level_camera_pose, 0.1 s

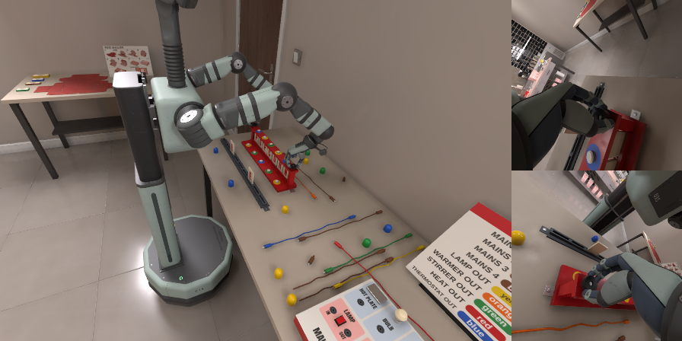R 206 586 840, 0 100 -1, -100 0 10, 19, tips 11 21 104, 21 53 105, 5 53 105, -8 34 49. L 27 590 1244, 0 100 1, 100 0 -9, 17, tips 15 -17 105, 20 -45 106, 6 -49 105, -8 -34 50. Base. Camera 714, 4 60 80, 100 -7 0
R552647460500600499400500510019t500500500i500500500m500500500r500500500 L507648561500600501600500491017t500500500i500500500m500500500r500500500 B500500500

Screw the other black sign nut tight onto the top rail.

R552647460500600500416500554004t506521493i497489496m499491496r500501499 L507648561500600500584500446002t499477494i498509496m499511495r500499499
